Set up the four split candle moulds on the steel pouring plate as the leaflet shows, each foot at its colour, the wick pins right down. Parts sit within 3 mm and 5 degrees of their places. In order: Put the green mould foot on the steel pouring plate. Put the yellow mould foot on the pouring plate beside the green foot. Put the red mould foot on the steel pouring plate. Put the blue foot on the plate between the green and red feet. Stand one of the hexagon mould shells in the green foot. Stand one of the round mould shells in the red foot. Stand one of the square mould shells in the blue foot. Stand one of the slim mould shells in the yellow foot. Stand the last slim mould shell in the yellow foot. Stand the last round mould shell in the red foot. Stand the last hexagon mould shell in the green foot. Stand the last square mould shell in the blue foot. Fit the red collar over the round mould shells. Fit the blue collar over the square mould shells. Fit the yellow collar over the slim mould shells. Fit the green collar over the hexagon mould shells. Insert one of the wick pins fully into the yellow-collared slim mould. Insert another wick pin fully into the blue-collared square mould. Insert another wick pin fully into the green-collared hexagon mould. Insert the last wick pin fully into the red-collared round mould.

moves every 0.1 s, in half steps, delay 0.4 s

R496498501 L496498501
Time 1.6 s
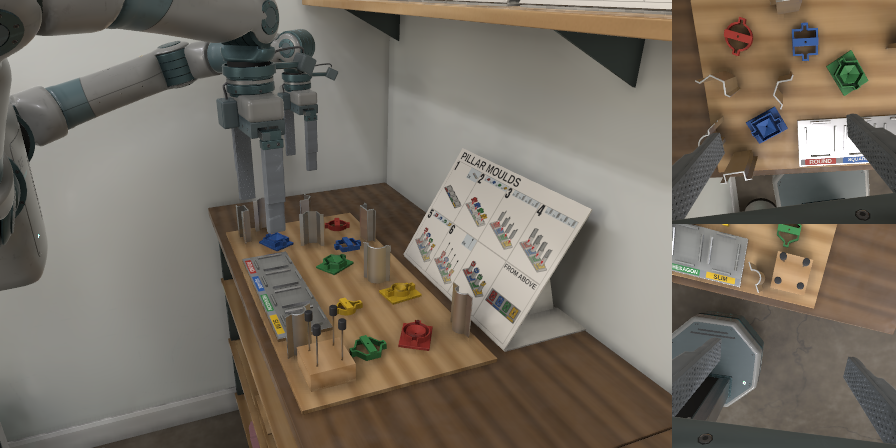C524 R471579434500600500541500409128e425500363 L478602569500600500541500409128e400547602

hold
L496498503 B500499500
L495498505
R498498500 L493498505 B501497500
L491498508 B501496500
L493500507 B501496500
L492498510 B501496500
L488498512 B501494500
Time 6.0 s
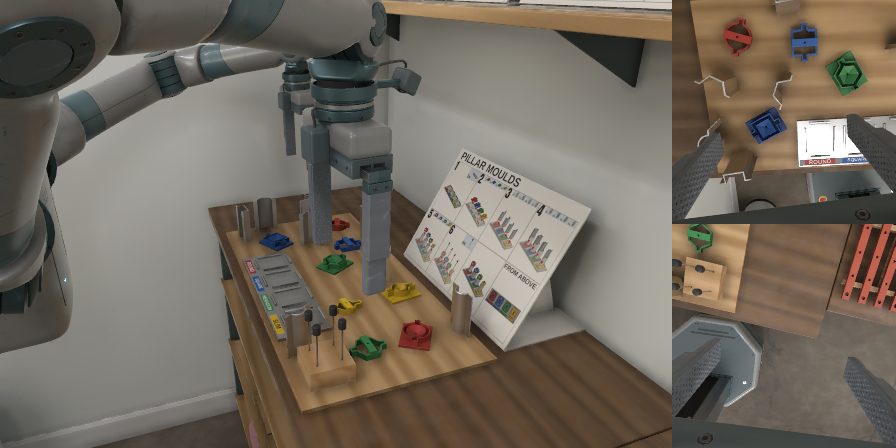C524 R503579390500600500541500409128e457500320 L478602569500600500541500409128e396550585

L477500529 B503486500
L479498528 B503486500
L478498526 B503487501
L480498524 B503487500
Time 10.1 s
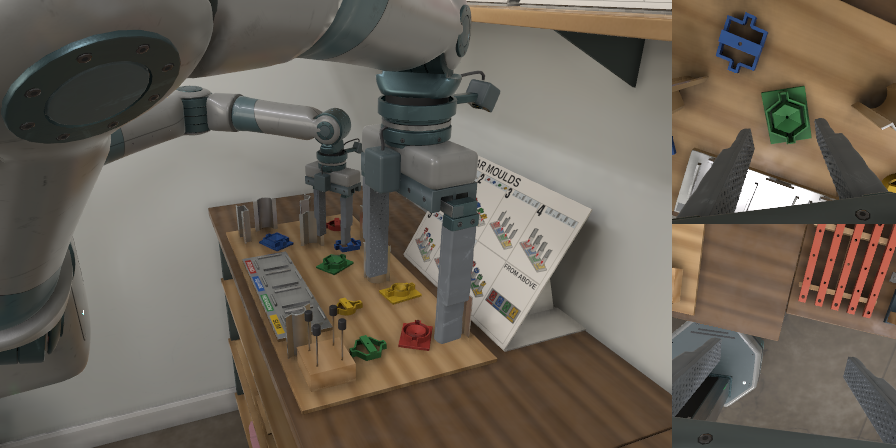C524 R517579371500600500541500409128e471500300 L497645541500600500576500435064e416571565

hold
hold
hold
L496496499
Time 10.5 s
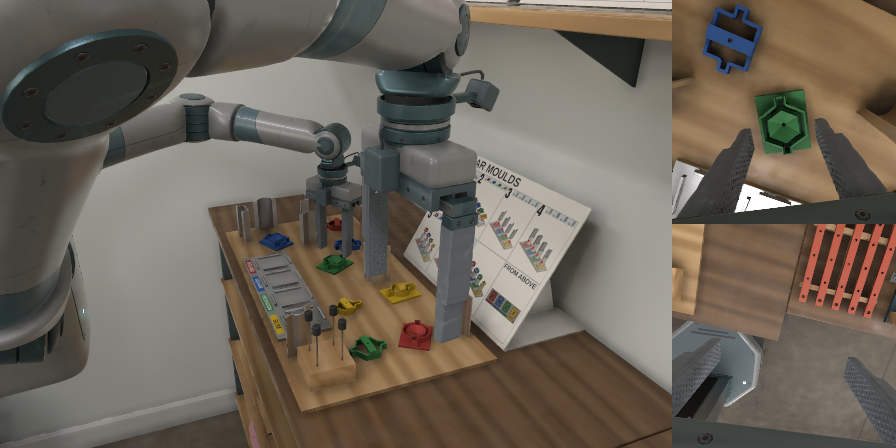C524 R516579371500600500541500409128e471500300 L498649541500600500576500435064e416572565

hold
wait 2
L498516500
L500534500
L498544500
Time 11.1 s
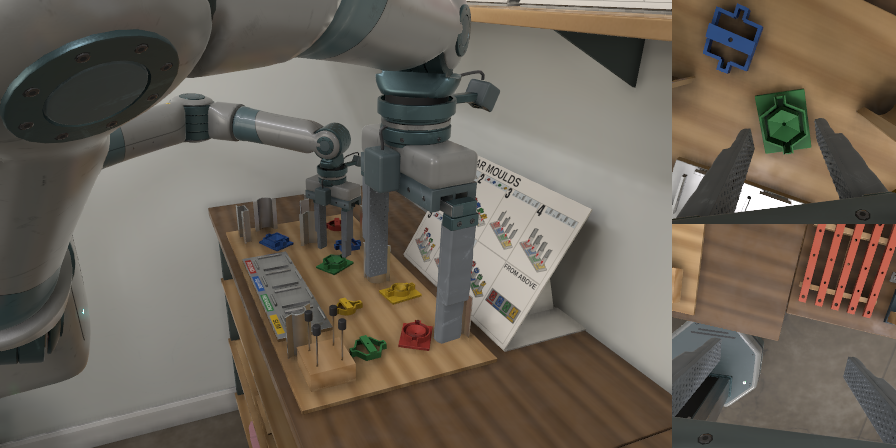C524 R516579371500600500541500409128e471500300 L497649541500600500576500435064e416572565

L498538500
L498522500500500500500
hold
hold
hold
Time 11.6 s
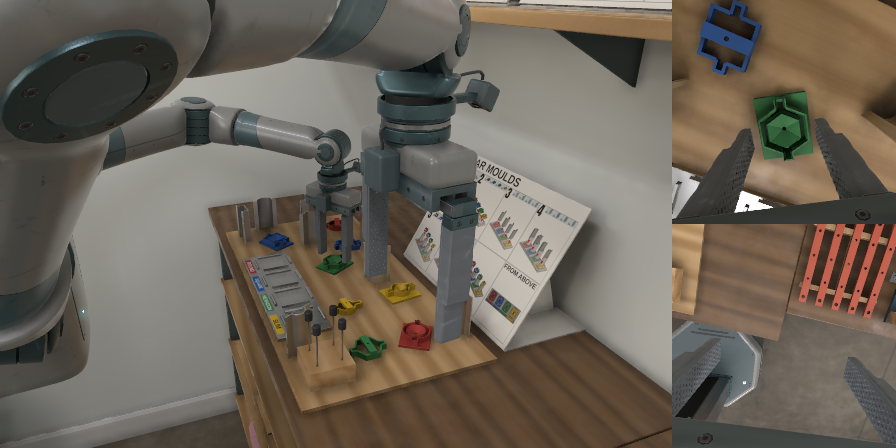C524 R517579371500600500541500409128e471500300 L497656541500600500576500435064e416576565

L498498498500500500477
hold
hold
hold
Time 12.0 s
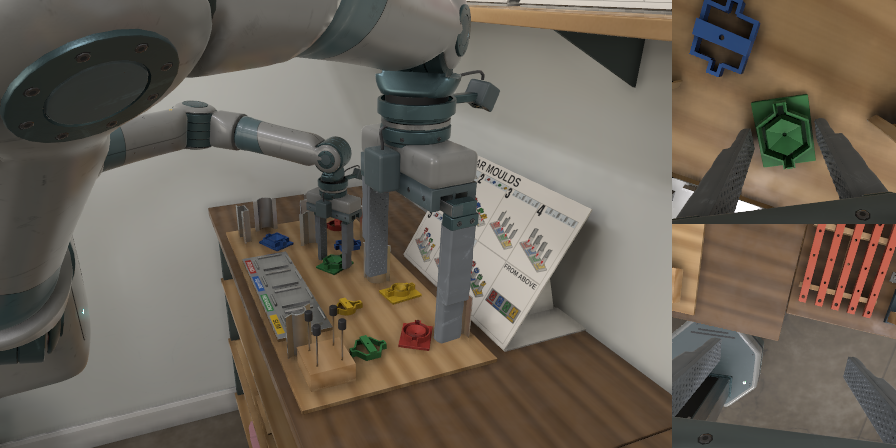C524 R516579371500600500541500409128e471500300 L497657541500600500576500435064e416576564

L498494498
L495474495500502500500
L489454486500506500500e496474503
L475446462500516500500e491466506
L458450435500526500500
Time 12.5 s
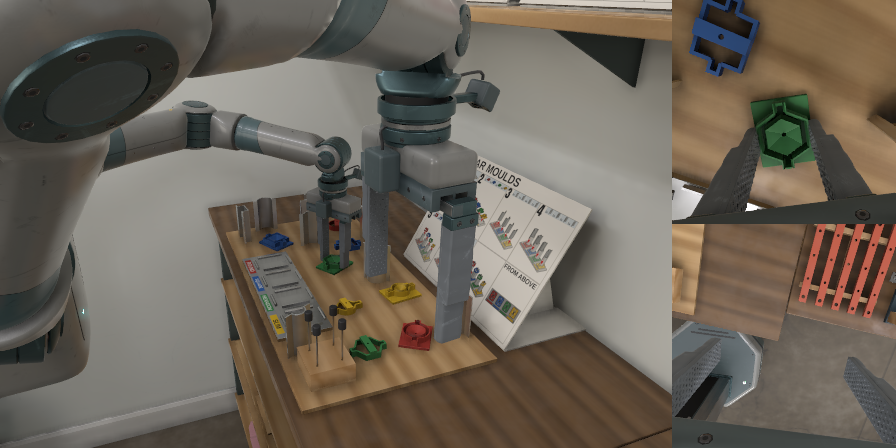C524 R516579371500600500541500409128e471500300 L497657541500600500576500435050e416576564

L443462411500534500500
L437470402500538500500
L434482396498542502500
L434490396498542502500
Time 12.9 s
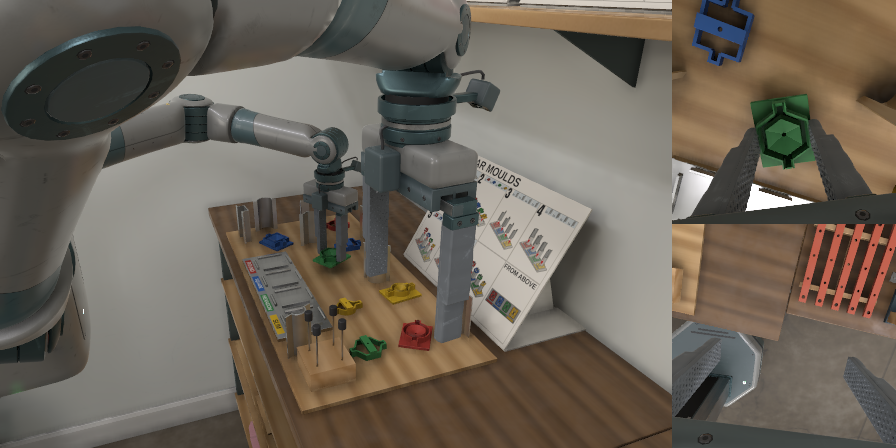C524 R516579371500600500541500409128e471500300 L492648533501600501569500427050e414571566

L435500398498540502500
L438512406498538502500e521504490
L453528429498528502500
L469536455498518502500
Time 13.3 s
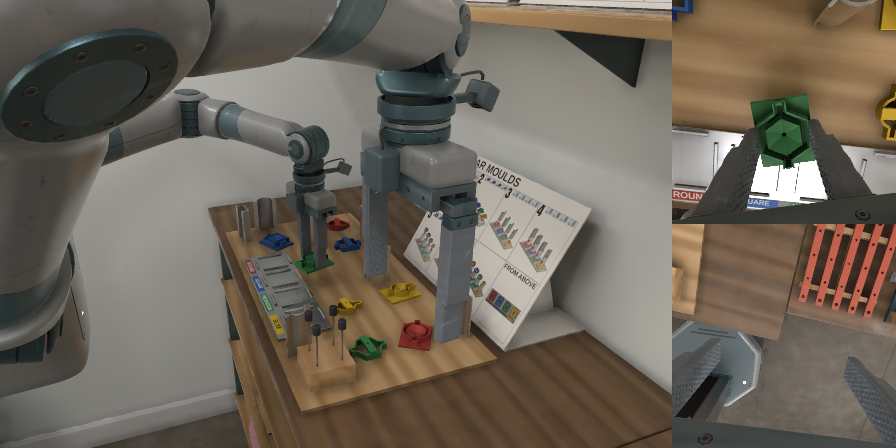C524 R516579371500600500541500409128e471500300 L481645515501600501548500412050e413570566

L486530478498508500500
hold
hold
hold
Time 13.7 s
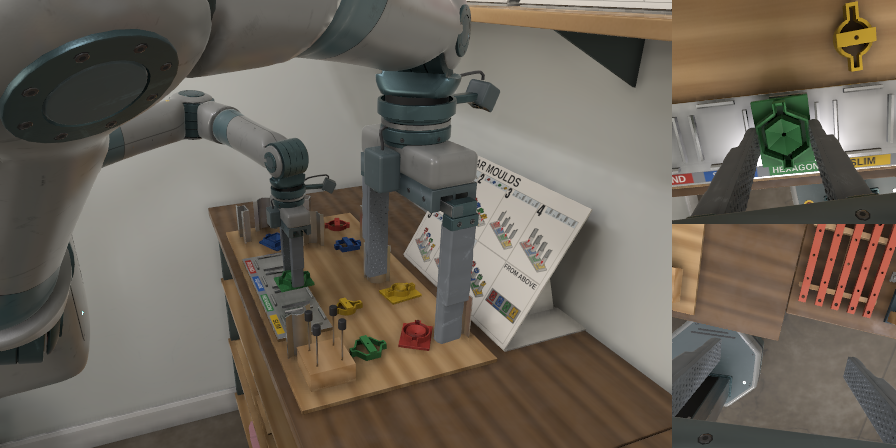C524 R516579371500600500541500409128e471500300 L474649504500600500534501406050e416572565

hold
L498504498
L498508500
L498514500
L498514500
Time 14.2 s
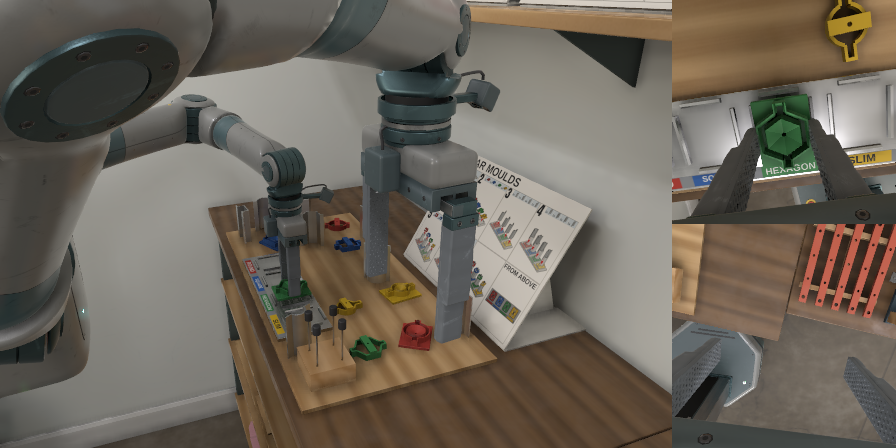C524 R516579371500600500541500409128e471500300 L474651503500600500533500406050e416573564

L498514500
L498510500
L498506498
hold
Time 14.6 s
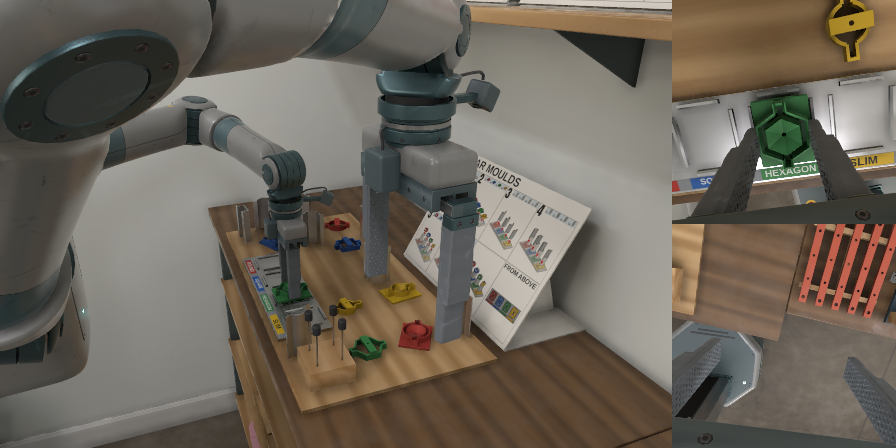C524 R517579371500600500541500409128e471500300 L474654503500600500533500406050e417574564

hold
L498500500
L498500500500500500510
L498500500500500500508
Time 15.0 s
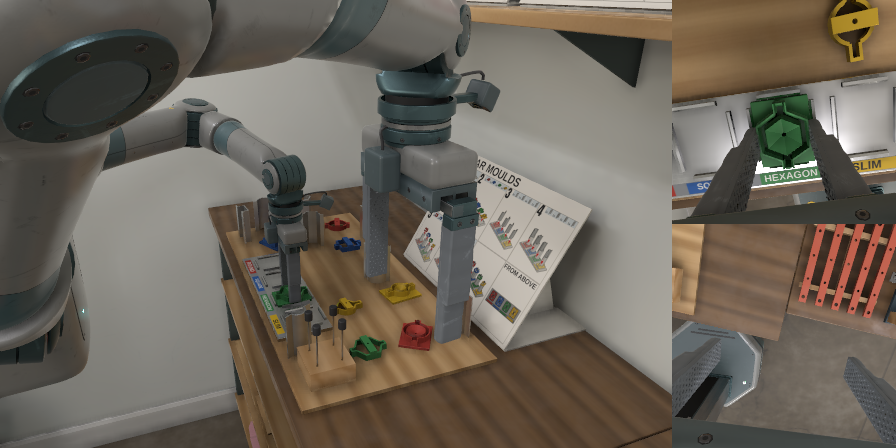C524 R516579371500600500541500409128e471500300 L474655503500600500533500406050e417575564

hold
hold
L498492500
L498466498
L504438499
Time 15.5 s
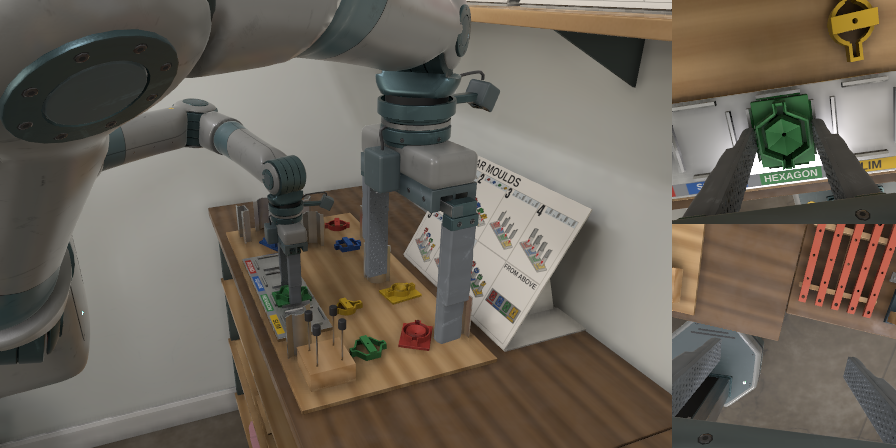C524 R517579371500600500541500409128e471500300 L474655503500600500533500406058e417575564

L529422501
L558424504500496500500
L591432506500494500500e555462468
L609440507500494500500e567464457
L621446506500494500500e574470450
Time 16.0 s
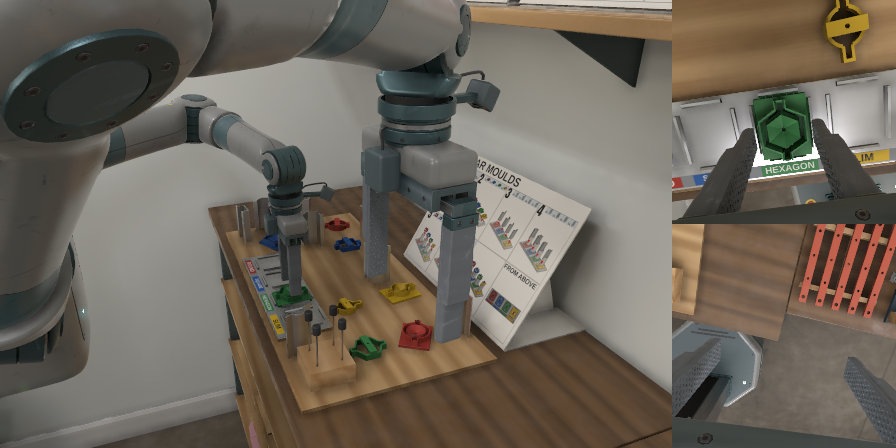C524 R516579371500600500541500409128e471500300 L477645503500600500533500406058e417571564

L623452508502492500500e577476443
L625458508502492498500e580482437
L627470507502492498500e581492430
L625492508502492498500e582502424
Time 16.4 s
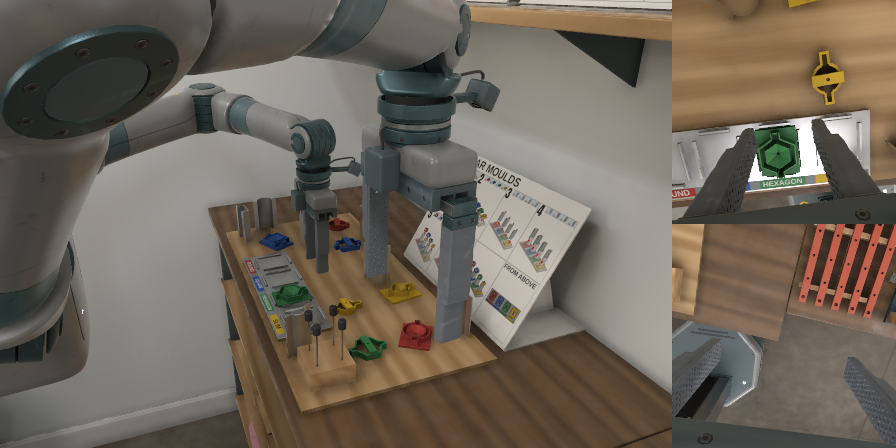C524 R517579371500600500541500409128e471500300 L497635504499600500537500407058e428564558

L619518509502494498500e576514423
L599556508502494498500
L574584507
L544592506
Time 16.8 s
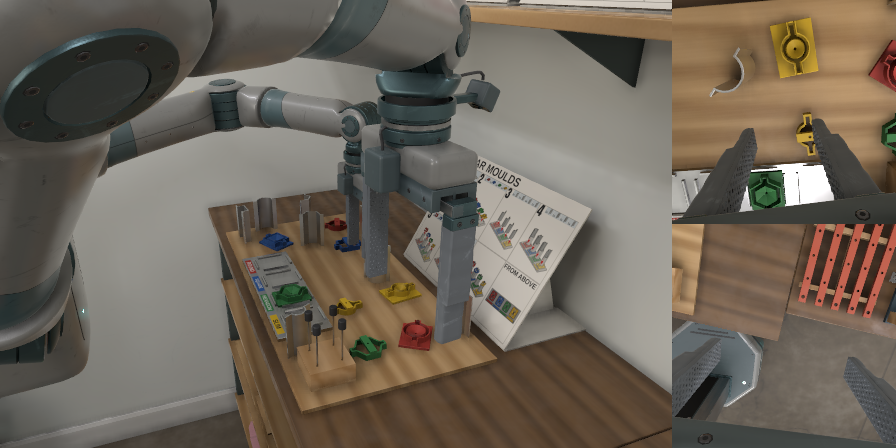C524 R517579371500600500541500409128e471500300 L517630505499600500541500409058e442562546

L521580504
L505550503501500496500
L498524500
hold
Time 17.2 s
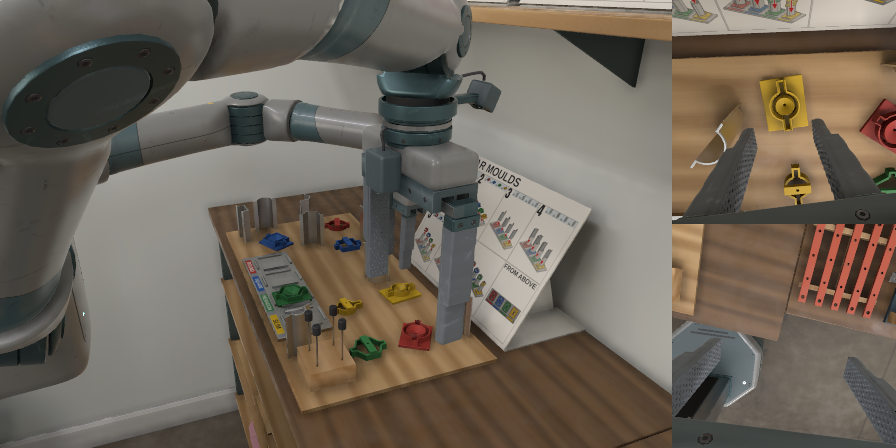C524 R517579371500600500541500409128e471500300 L532642506498600500543500410058e452569535

hold
hold
L498518502500498500496
L496536503
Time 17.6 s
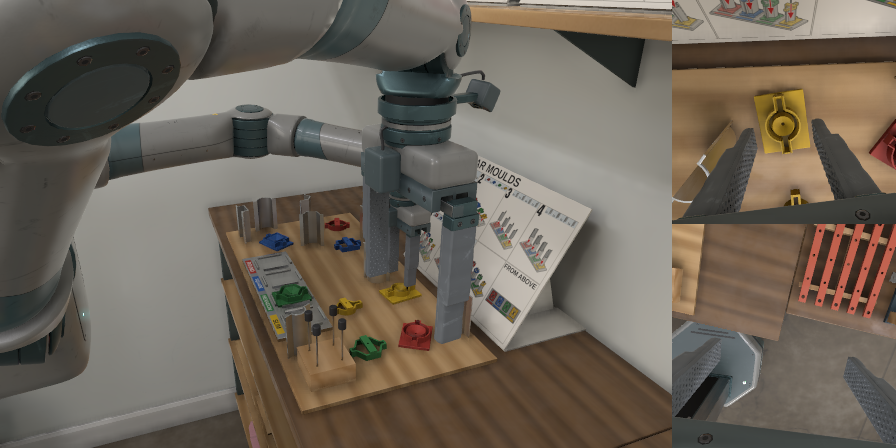C524 R516579371500600500541500409128e471500299 L533649506500600500543500410058e453573534

L496544503
L496536501
L498522500
hold
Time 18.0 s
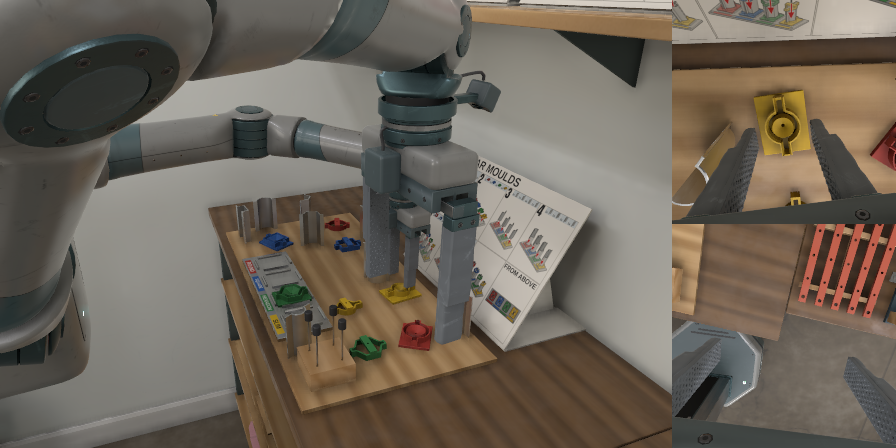C524 R517579371500600500541500409128e471500299 L533653506500600500544500410054e453575534

hold
hold
L496498503500500500477
hold
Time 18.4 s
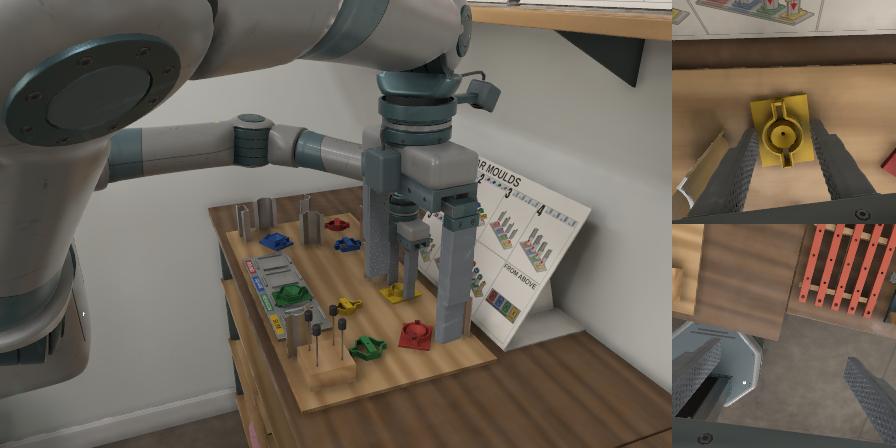C524 R517579371500600500541500409128e471500299 L533657506500600500544500410054e453578534

hold
hold
L494494499e502494498
L481476493500502498500e494482511
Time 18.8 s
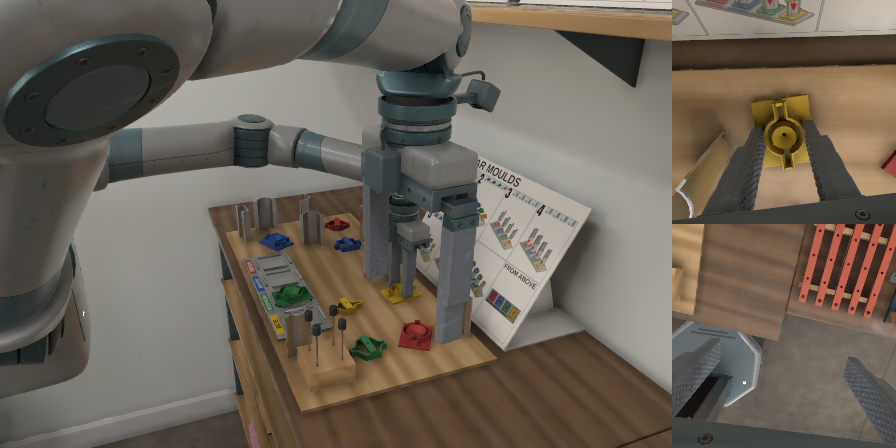C524 R517579371500600500541500409128e471500299 L533657507500600500544500410040e453578534

L463456484e482470526
L429452468500504500500
L400458455498506502500
L382470446498508502500
L374482446498508502500e456488547
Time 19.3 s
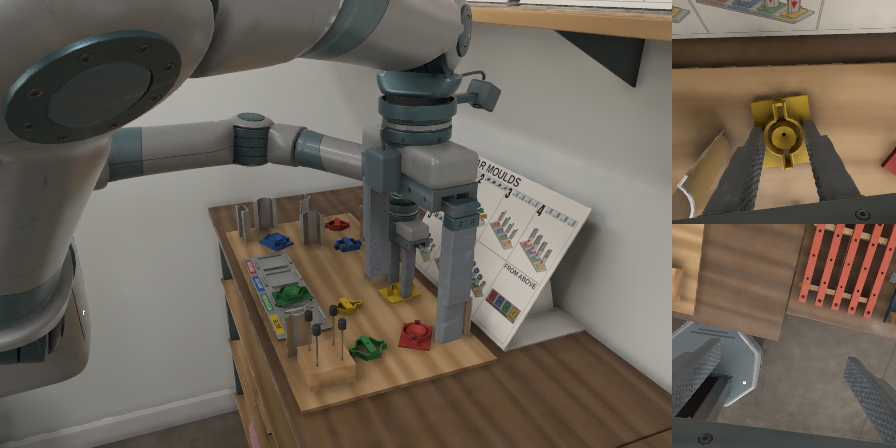C524 R517579371500600500541500409128e471500299 L531655506500600500543500410040e451575536

L372490444498508502500e457490542
L372494442498508502500e462494535
L374498442498508502500e469500528
L378506445499508504500e477504520
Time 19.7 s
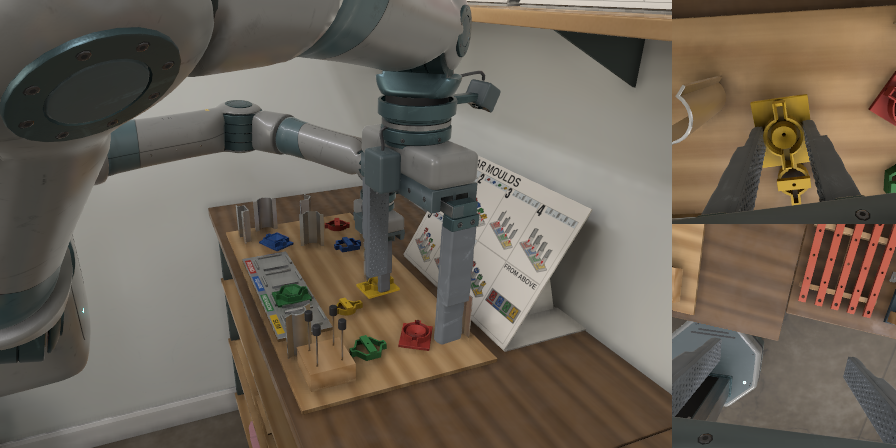C524 R516579371500600500541500409128e471500299 L515648498501600501540500408040e442571546

L401516457499506504500
L429524468498504502500
L460520483
hold
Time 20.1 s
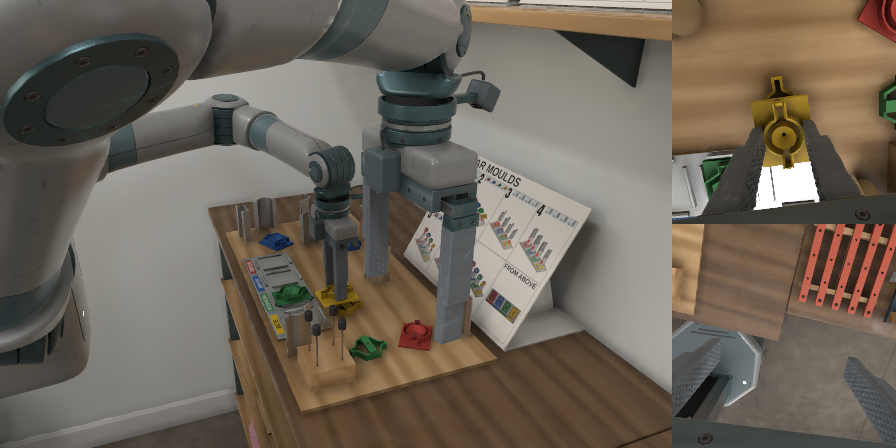C524 R516579371500600500541500409128e471500300 L490648486501600501535500406040e436570552

hold
hold
L498504500
L498508500
